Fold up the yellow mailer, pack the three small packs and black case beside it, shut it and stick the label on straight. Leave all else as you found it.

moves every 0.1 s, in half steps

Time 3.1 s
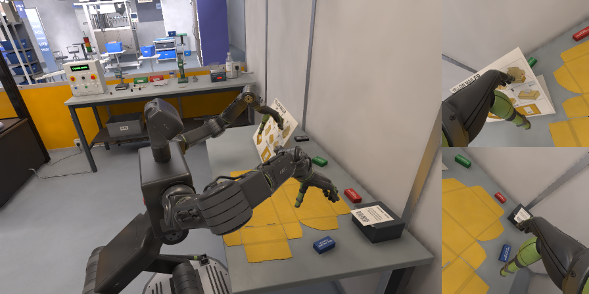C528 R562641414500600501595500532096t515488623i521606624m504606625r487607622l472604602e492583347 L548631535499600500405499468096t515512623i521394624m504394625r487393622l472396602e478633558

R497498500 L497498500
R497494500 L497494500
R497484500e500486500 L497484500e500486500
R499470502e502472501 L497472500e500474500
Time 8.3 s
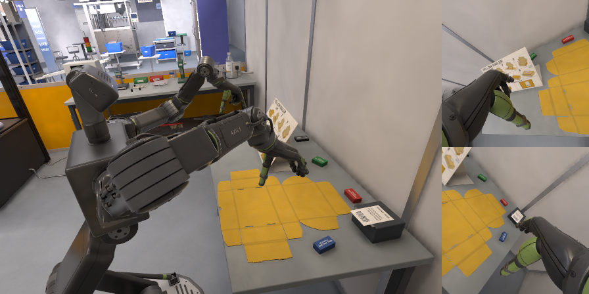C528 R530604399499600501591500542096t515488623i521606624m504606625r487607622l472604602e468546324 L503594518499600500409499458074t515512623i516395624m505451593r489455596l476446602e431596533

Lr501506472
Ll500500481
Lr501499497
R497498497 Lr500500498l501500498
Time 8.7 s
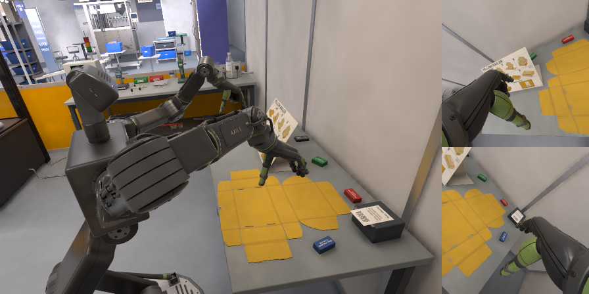C528 R530604399499600501591500543096t515488623i521606624m504606625r487607622l472604602e468546324 L503594518499600500409499458072t515512623i516395624m506457575r490460567l478461561e431596533

R502498488500502500500
R507498472500506497500 Lr500500499
R514498454500508497500
R516502436500510497500
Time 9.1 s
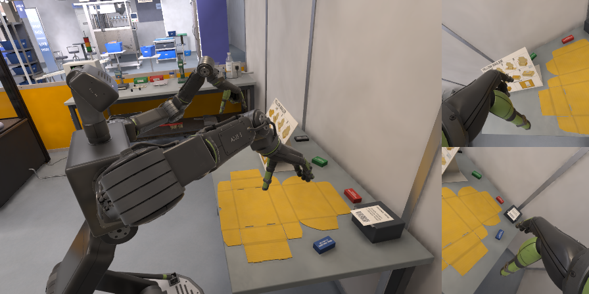C528 R532604394501600500592499539096t515488623i521606624m504606625r487607622l472604602e466549321 L503594518499600500409499458072t515512623i516395624m506457575r490460566l479461560e431596533

R520508418500514497500
R520518408500516497500
R517530406498516499500
R513542410499514502500e486576450
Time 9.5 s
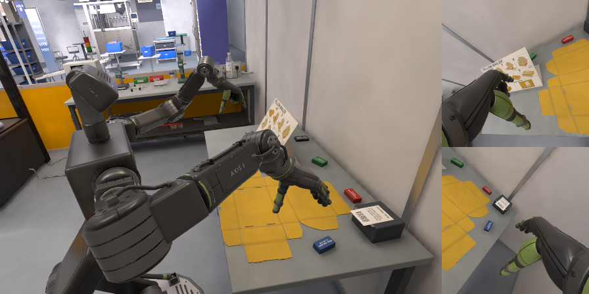C528 R537609375502600501596498529096t515488623i521606624m504606625r487607622l472604602e462560310 L503594518499600500409499458072t515512623i516395624m506457575r490460566l479461560e431596533

R510556418499512504500e493590455
R506570433499508507500e499602463
R502582453498504509500e506602477
R499590479497500510500e516604490
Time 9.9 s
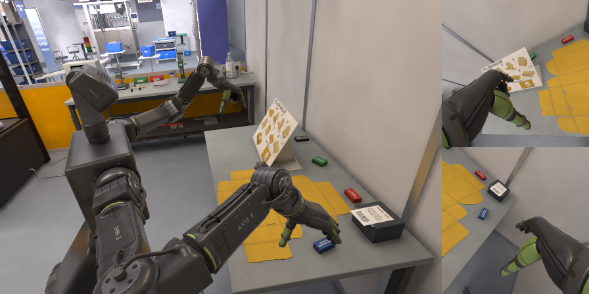C528 R539626361496600501597503524096t515488623i521606624m504606625r487607622l472604602e461582302 L503594517499600500409499458072t515512623i516395624m506457575r490460566l479461560e431596533

R498590506497494510500e524612502
R498586532495488509500e536606516
R496580553494482508500e542598531
R497568577492478507500e553596548
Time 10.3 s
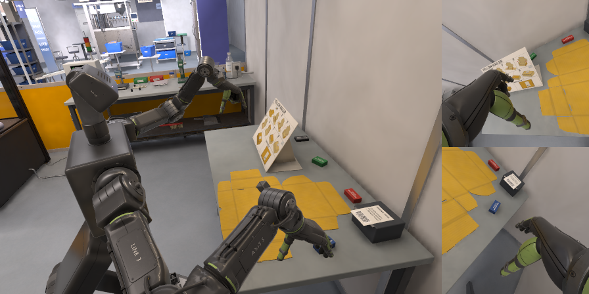C528 R539644369490599497594511534096t515488623i521606624m504606625r487607622l472604602e468604305 L503594518499600500409499458072t515512623i516395624m506457575r490460566l479461560e431596533

R495556589492476504500e554582557
R495538591490476500500e551558557
R494526590490476497500e550546562
R494514583490476497500e545536559
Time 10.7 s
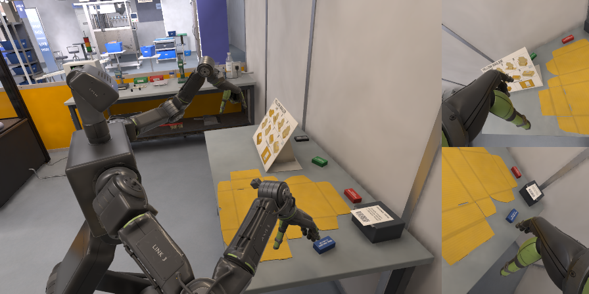C528 R538652388491599488586514549096t515488623i521606624m504606625r487607622l472604602e480618317 L503594518499600500409499458072t515512623i516395624m506457575r490460566l479461560e431596533

R494508575491478495500e538526554
R494500562492482494500e532516546
R494498549494486495500e525508536
R494496533495492496500e517506527
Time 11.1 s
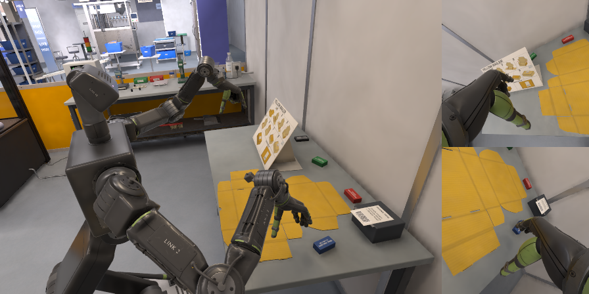C528 R538653400496598481580514558096t515488623i521606624m504606625r487607622l472604602e487622327 L503594518499600500409499458072t515512623i516395624m506457575r490460566l479461560e431596533

R496496517498496499500
hold
hold
hold
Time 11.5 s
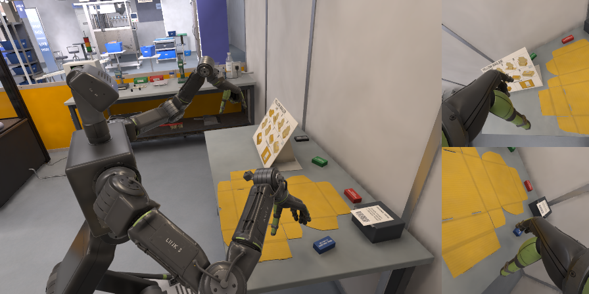C528 R538653401497598481579514559096t515488623i521606624m504606625r487607622l472604602e488622329 L503594518499600500409499458072t515512623i516395624m506457575r490460566l479461560e431596533

hold
R496496499
hold
R496496499
hold
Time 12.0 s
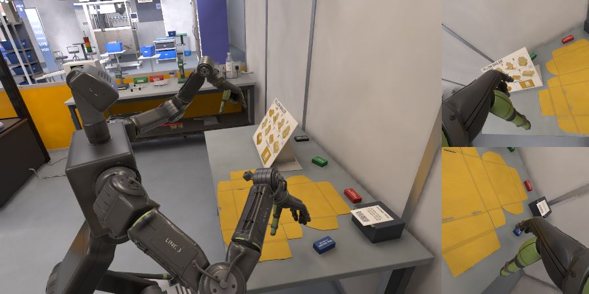C528 R537653401497598481579514559096t515488623i521606624m504606625r487607622l472604602e488622329 L503594518499600500409499458072t515512623i516395624m506457575r490460566l479461560e431596533

hold
R498530499 L516534487502516501500e493508505
R497564497500500497500 L534570474502530504500e495522503
R495578496 L542586470503536505500
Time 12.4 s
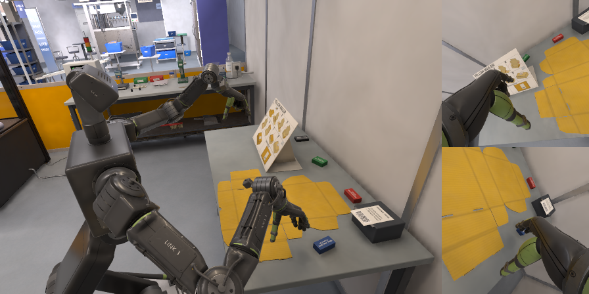C528 R537660401497598481579514559096t515488623i521606624m504606625r487607622l472604602e486624328 L507601515497600501405498468072t515512623i516395624m506457575r490460566l479461560e430598533

R497570495 L544582468503538505500
R497544497 L541584472503538503500
R497514500 L540584476503536503500
L537582483503536503500e516544477
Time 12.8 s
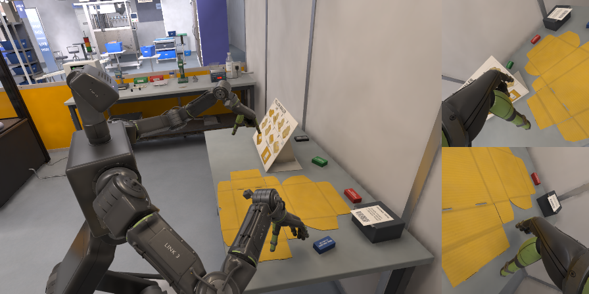C528 R537670400498598481580514559096t515488623i521606624m504606625r487607622l472604602e484627327 L517622509494600506400494498072t515512623i516395624m506457575r490460566l479461560e433607530

L534584486505536504500
R497498500 L532584492506536502500
L531584497504536501500
L530584501504536501500
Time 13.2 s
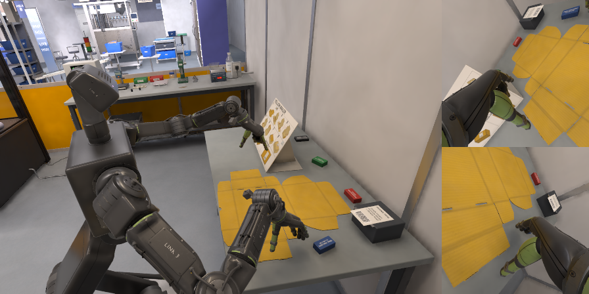C528 R537670400498598481580513559096t515488623i521606624m504606625r487607622l472604602e484627327 L525641507494599511404491525072t515512623i516395624m506457575r490460566l479461560e436615525

L527582504504536501500
L525582507506536499500
L522582518507536501500
L513578539506534502500
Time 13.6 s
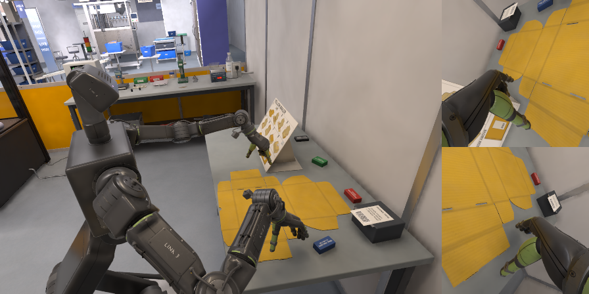C528 R537670400498598481580513559096t515488623i521606624m504606625r487607622l472604602e484627327 L530657509495599516412488547072t515512623i516395624m506457575r490460566l479461560e439619520

L501570560504532501500
L486558581504526498500
L477542589504520498500
L482520560
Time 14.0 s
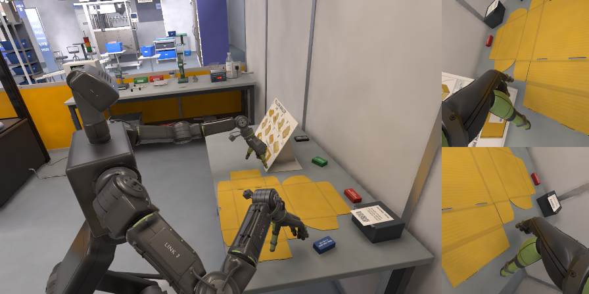C528 R537670400498598481580513559096t515488623i521606624m504606625r487607622l472604602e484627327 L528671527498598519424486564072t515512623i516395624m506457575r490460566l479461560e440619518

L492504519
hold
hold
hold
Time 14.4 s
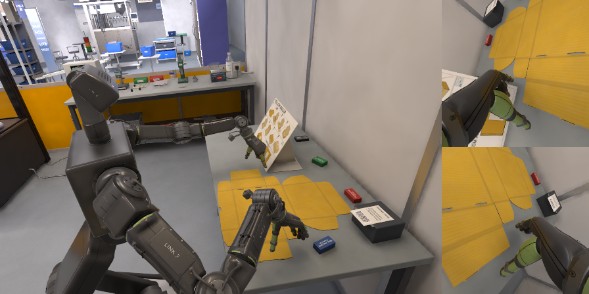C528 R537670400498598481580513559096t515488623i521606624m504606625r487607622l472604602e483627327 L528671527498598519424486564072t515512623i516395624m506457575r490460566l479461560e440619518

hold
L496496502
L493494502
hold
R497496503
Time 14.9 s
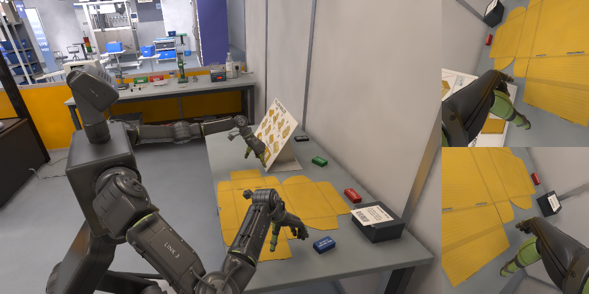C528 R537670400498598481580513559096t515488623i521606624m504606625r487607622l472604602e483627327 L527671528498598519424486564072t515512623i516395624m506457575r490460566l479461560e439619519

hold
L498498499
R499512502 L498512499
R498538506500498500500 L496538499
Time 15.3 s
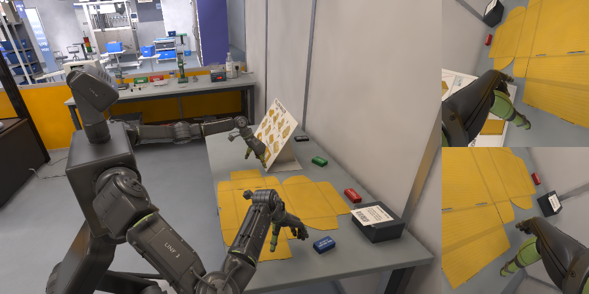C528 R537671400498598481580513559096t515488623i521606624m504606625r487607622l472604602e484628327 L528672528498598519424486564072t515512623i516395624m506457575r490460566l479461560e440619519

R498554509 L493556499
R498552506 L494556501
R497536503 L497540500
R497516500
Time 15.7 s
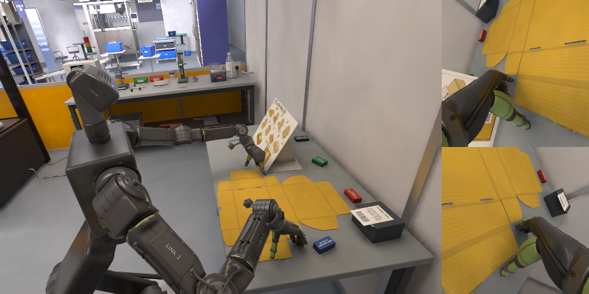C528 R537681402499598481579512560096t515488623i521606624m504605625r487607622l472604602e482632329 L527682528499598519424487564072t515512623i515394624m506457575r490460566l479461560e441623515

R484508497 L484504500
R465508495 L466504498
R450506495497498503500 L448504497502498501500e436534551
R440506495497496503500 L438502496
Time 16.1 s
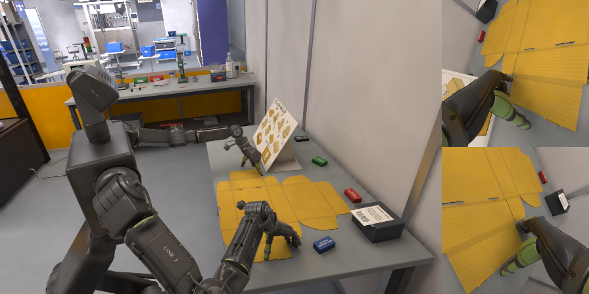C528 R532681401500598482579511560096t515488623i521606624m502610624r487607622l472604602e480631326 L522683527499598519424487563073t515512623i514392623m506457575r490460566l479461560e433628522

R438504494m503495502 L437502495500498503500i501503501
R441504493498496506500m503494502 L441502496i502504502
R444506493m503494502 L443502495499498502500
R443506495i501499501m502493502 L443504495i502504502
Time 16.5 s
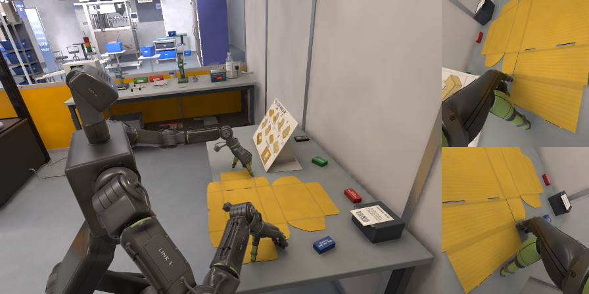C528 R520681400500598482578511562096t515488623i521606624m504610625r487607622l472604602e477630321 L509683526500598519422488562073t515512623i515393623m506457575r490460566l479461560e420632530

R441506493496498505500 L440504495500498503500i502504502
R441506493496496505500m502492502 L440502495
R441506493 L441502496i502505502
R439506492498498506500 L441504496500498503500
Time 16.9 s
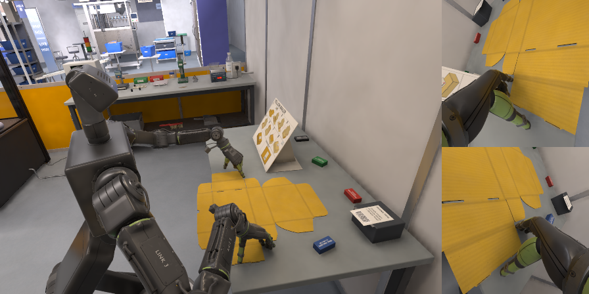C528 R510681400501598482577511563096t515488623i521604625m504607625r487607622l472604602e474629318 L499683525499598519422487561073t515512623i515393623m506457575r490460566l479461560e408635535

R451508494m502494501 L441504496
R473508496496498505500 L443504495i502505502
Ri500502499 L454504496499500504500
L474504497
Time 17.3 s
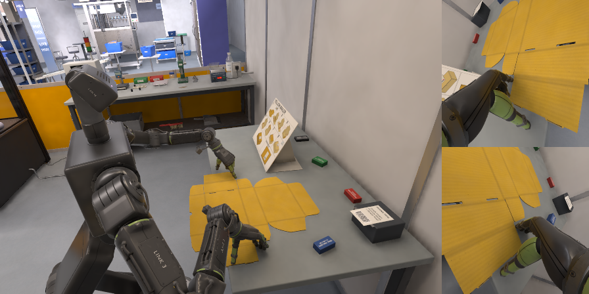C528 R505681399501598482577511563096t515488623i521604625m504606625r487607622l472604602e472629316 L488683524499598519421488560072t515512623i515394624m506457575r490460566l479461560e398635538

hold
Ri500503499m501495501 L494504498502500504500
Ri500504498
Ri500505498
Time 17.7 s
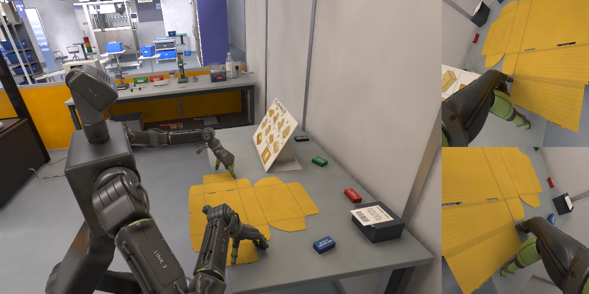C528 R505681399501598482577511563096t515488623i521604625m504606625r487607622l472604602e472629316 L488683524499598519421488560072t515512623i515394624m506457575r490460566l479461560e397635538

R497486495 L496482502
R500448490499498504500 L496444505
R512430489503490503500i500503499m500500501 L492428488501510498500
R520450488509478502500i500501499m499504499 L477448455501522493500i499497499
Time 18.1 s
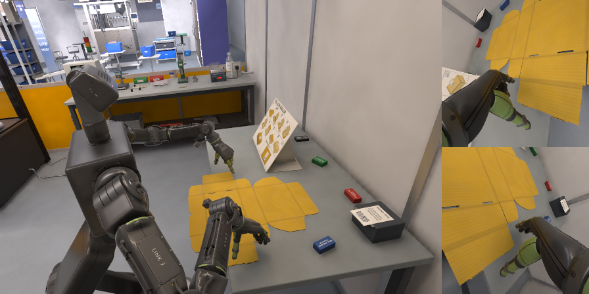C528 R506671398500599483573512568096t515488623i521606624m505602626r487607622l472604602e473623314 L487673522500598519424488564070t515512623i517398625m506457575r490460566l479461560e397632540

R524478489514470501500i500501500m499505499 L467476429500530490500
R526494490514468501500 L465492420499534489500i498497499
R528500491516468500500 L465498420499536489500
R528502491516468500500 L465500420499534489500
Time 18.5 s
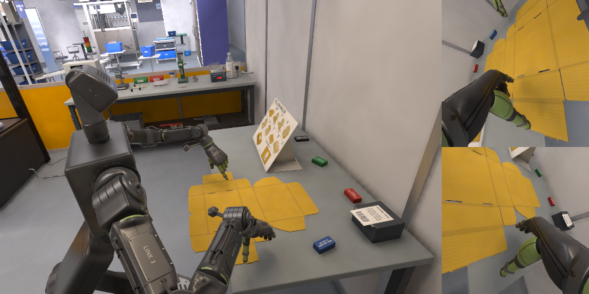C528 R512671396503600494554504584096t515488623i521606624m504606625r487607622l472604602e470614308 L480671505513598517441494581071t515512623i515395624m506457575r490460566l479461560e392633540

R528502491516468500500 L463500419498534490500i500499500
R525502492516468500500 L463500421499534492500
R526502490516468500500 L463500421499534489500
R528504491516468500500 L465500420499534489500
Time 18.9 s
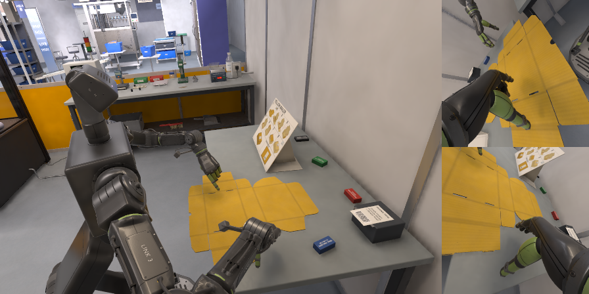C528 R518671395502600506533493594096t515488623i521606624m504606625r487607622l472604602e469611307 L473671488525596512463498593072t515512623i515395624m506457575r490460566l479461560e390635539

R526504493516468500500 L465504420499534489500
R526504493516468500500 L466506418499534489500
R526502493516468500500 L471520422499526492500
R526502493516468500500 L483540432499516494500
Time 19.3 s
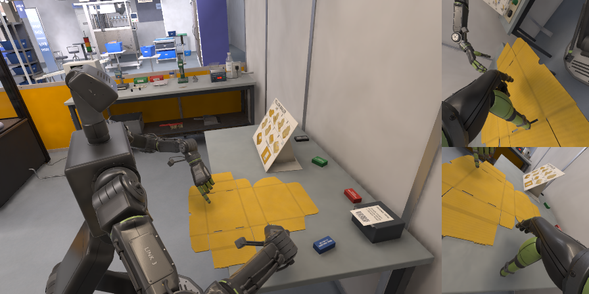C528 R525672393500598518510482598096t515488623i521606624m504606625r487607622l472604602e471616309 L467675470533594506484500599072t515512623i515394624m506457575r490460566l479461560e391640536

R526502493516468500500e520536529 L492552447
R527504496514468501500e525536536 L497546469
R527502496516468500500 L496538486
R525504495516468500500 L497530497
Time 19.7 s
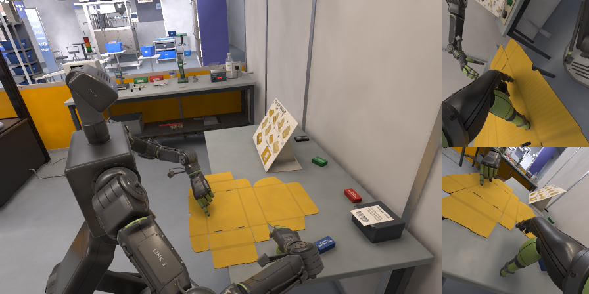C528 R531673392494595530487470594096t515488623i521606624m504606625r487607622l472604602e476624317 L467684464534594505486500599073t515513623i515394624m506457575r490460566l479461560e391646532

R526502493516468500500 L497520500
R528502494514468501500
R521502496510474500500
hold
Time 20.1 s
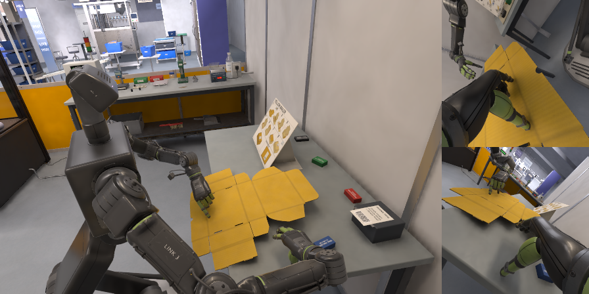C528 R536674392487592537469461587096t515488623i521606624m504606625r487607622l472604602e484630329 L467686464534594505486500599073t514513623i515394624m506457575r490460566l479461560e391647531

hold
hold
R497498500500500500500 Lt501499501
R499498502 Lt502498501
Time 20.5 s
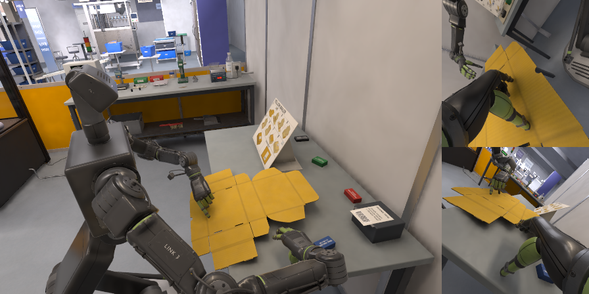C528 R536674392487592537468461586096t515488623i521606624m504606625r487607622l472604602e484630329 L467686464534594505486500599073t514513623i515394624m506457575r490460566l479461560e391647531

Rt501500500
Rt520512503i501508497m500504500r500501500
Rt550542496i502519490m500514497r499509497l499502499
Rt559572478i505531479m500528491r498516493l495508495 Li501500500
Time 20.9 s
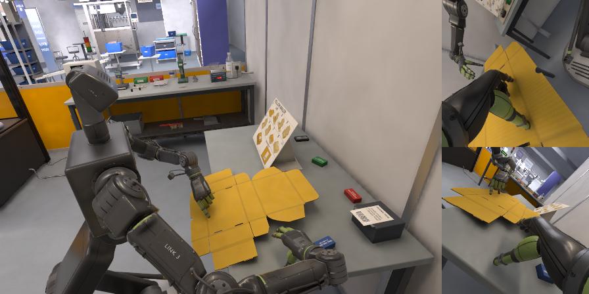C528 R536674392487592537468461586092t550509624i522618618m504615624r487612620l471605602e484630330 L467686464534594505486500599072t515512623i515394624m506457575r490460566l479461560e391647531

Rt535590458i505529477m500538482r496530483l491514489 Lt502499501
Rt498579455i503518484l490515486
Rt481549471i501507492m500516488r497520484l493510490
Rt480522487i501503496m500507492r498510490l497505494
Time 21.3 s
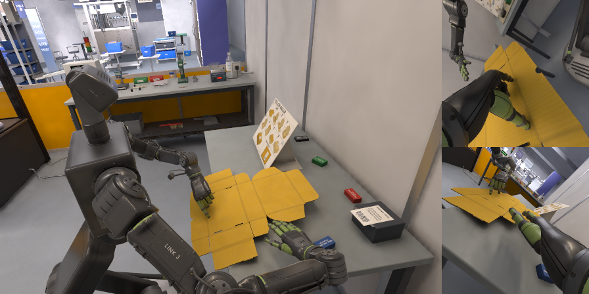C528 R536674392487592537468461586032t564599577i526642599m504649607r483641602l462620590e484630330 L467686464534594505486500599072t515512623i516394623m506457575r490460566l479461560e391647531

Rt488508497l498503496 Lt502499501i500501500
Rm500503496
R502508501t497502499 Li500502500
R510538500 Lt503499501i500503501
